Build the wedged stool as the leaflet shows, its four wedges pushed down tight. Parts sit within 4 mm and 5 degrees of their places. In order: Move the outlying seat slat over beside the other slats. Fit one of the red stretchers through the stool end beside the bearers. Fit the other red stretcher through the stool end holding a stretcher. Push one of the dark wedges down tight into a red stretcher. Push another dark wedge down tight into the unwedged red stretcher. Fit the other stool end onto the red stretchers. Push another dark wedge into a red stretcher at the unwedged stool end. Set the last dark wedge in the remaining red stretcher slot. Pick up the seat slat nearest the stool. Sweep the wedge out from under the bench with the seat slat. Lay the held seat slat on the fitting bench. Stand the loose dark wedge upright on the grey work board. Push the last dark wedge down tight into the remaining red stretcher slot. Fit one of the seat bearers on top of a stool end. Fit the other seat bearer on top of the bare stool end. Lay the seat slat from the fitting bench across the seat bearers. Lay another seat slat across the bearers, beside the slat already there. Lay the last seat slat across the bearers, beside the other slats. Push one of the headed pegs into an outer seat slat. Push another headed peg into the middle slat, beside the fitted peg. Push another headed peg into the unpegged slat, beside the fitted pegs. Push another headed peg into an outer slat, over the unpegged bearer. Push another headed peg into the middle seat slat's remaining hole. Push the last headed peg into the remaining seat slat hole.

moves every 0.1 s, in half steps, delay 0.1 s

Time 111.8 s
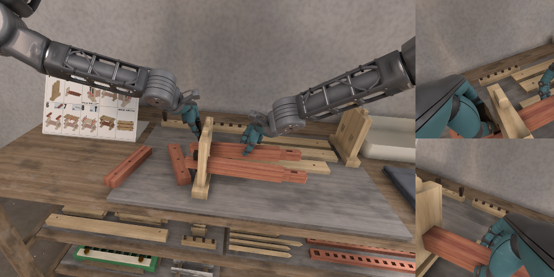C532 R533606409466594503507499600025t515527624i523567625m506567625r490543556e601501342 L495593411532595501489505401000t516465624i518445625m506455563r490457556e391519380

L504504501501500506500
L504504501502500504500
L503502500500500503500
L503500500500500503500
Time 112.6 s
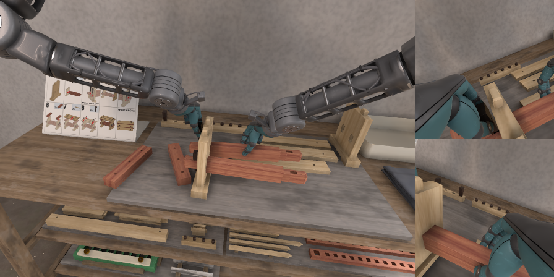C532 R533606409466594503507499600025t515526624i523567625m506566625r490543556e601501342 L496594411528596502488505401000t516465624i518445626m506455563r490457556e393520380

L500506503
L500506503
L500506503
L500506503
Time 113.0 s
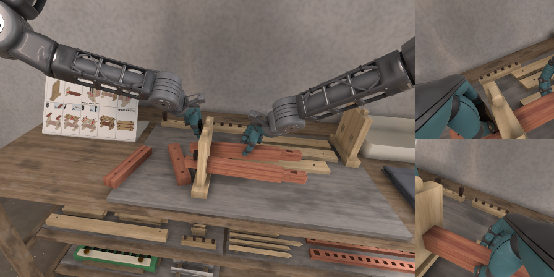C532 R533606410466594503507499600025t515527624i523567625m506566625r490543556e601501342 L496596412528596502489505401000t516465624i518445625m506455563r490457555e394520380

L502506501
L500506500
L500506500
hold
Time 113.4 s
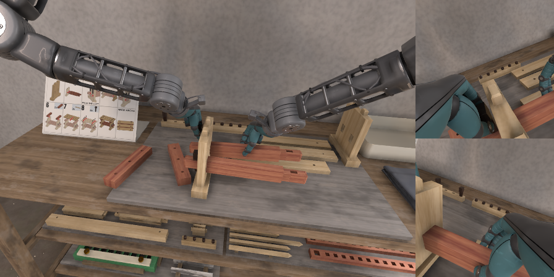C532 R533606409466594503507499600025t515527624i523567625m506566625r490543556e601500342 L496597412528596502489505401000t516465624i518445625m506455563r490457555e394520380

hold
hold
Lt501492498i500507498
Lt499500500i500501500
Lt500502500i500498500
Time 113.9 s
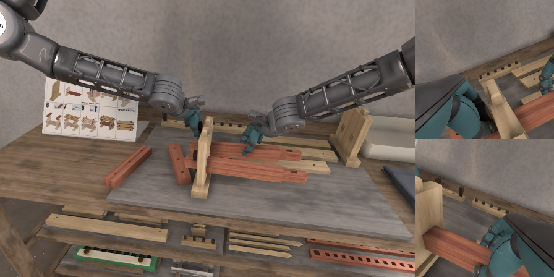C532 R533606410466594503507499600025t515527624i523567625m506566625r490543556e601500342 L496597412528596502489505401000t516465624i518444626m506455563r490457555e394520380

Lt500504500i500496500
Lt500511500i499487499m500501503r500501503
Lt499513500i498484499m500500506r500502506
Lt499508500i498489499m500500506r500502508
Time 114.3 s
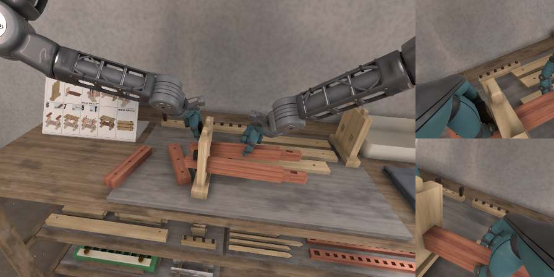C532 R533606409466594503507499600025t515526624i523567625m506566625r490543556e601501342 L496597412528596502488505401011t516472624i517436625m506456564r490458557e394521380

Li498495500m500500506
Lm500500505r500501504
Rt501515496 Lm500501504r500500503
L500490500499502502500i500501500m500500502r500500502
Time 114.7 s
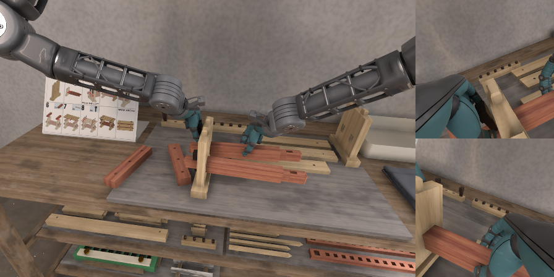C532 R533606409466594503507499600025t515526624i523567625m506566625r490543556e601501342 L496597412528596502489505401021t515478624i515428625m506456572r490460564e394521380

L499470502496502502500m500500502
L499456502493502503500
L498454503493502503500
L496462502495502504500t500496500i500504500
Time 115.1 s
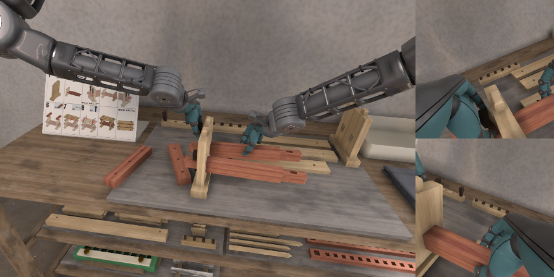C532 R533606409466594503507499600025t515526624i523567625m506566625r490543556e601501342 L496591412527596498487502401020t515478624i515428625m506456574r490460566e392518379

L499474502496502502500
L500482500i500504500
L500488500t500497500i500504500
L500490500i500504500
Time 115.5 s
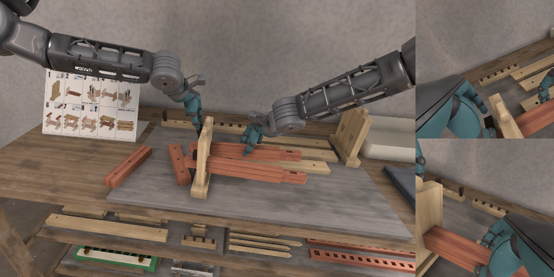C532 R533606409466594503507499600025t515526624i523567625m506566625r490543556e601501342 L495585413526597496486499401015t515474624i515432625m506456574r490460566e391517378

L502490501t500497500i500504500
L502490501t500497500i500504500
Lt500497500i500504500
Lt500497500i500504500
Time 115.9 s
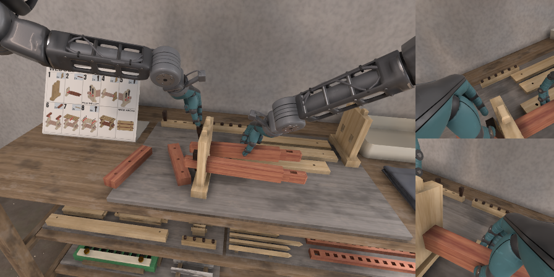C532 R533606410466594503507499600025t515526624i523567625m506566625r490543556e601501342 L496583413526597496486499401009t515471624i516437625m506456574r490460566e391517377

Lt499497500i500505500
Lt499497500i500505500
Rt500515496 Lt500499500i501505500
Lt500502500i501505500
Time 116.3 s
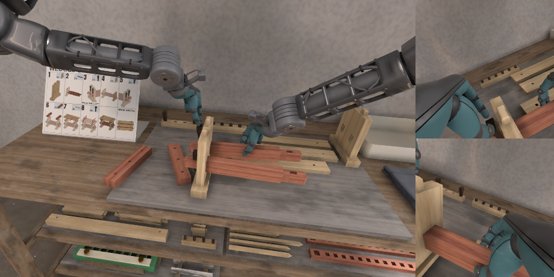C532 R533606409466594503507499600025t515526624i523567625m506566625r490543556e601501342 L496584413526597496486499401003t515468624i516442626m506456574r490460566e391517377

Li500505500
L500504500i500505500
L501512498t501494499i501505498m500500499
L501520498500502503500t500499501i500500499m499500500
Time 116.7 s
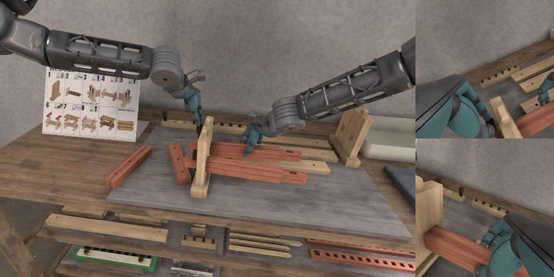C532 R533606409466594503507499600025t515526624i523567625m506566625r490543556e601501342 L495584412526597496486499401003t515470624i516448626m506456574r490460566e391517378

L501522498t500496501i500501500m499500500
L503524500t500497501m500500501
R501500498 L501528498t500494500e505510511
R503502500 L503528500t500493500
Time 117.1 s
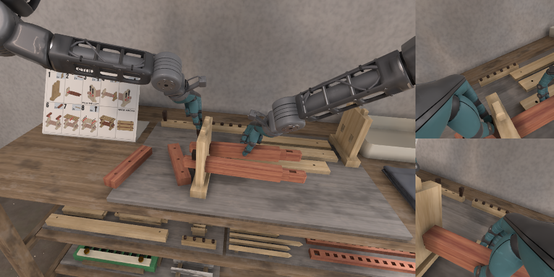C532 R533606410466594503507499600025t515526624i523567625m506566625r490543556e601501342 L496588412525597496485500401000t515466625i517452625m506456574r490460566e393518379

L500530500t500492500i500498501
R500502500 L500528500t500493498i500503499m500500499
L501526498t501483493i502514494m500500497r500500498
R502500501 L502524501t501487495i502509497r500500497
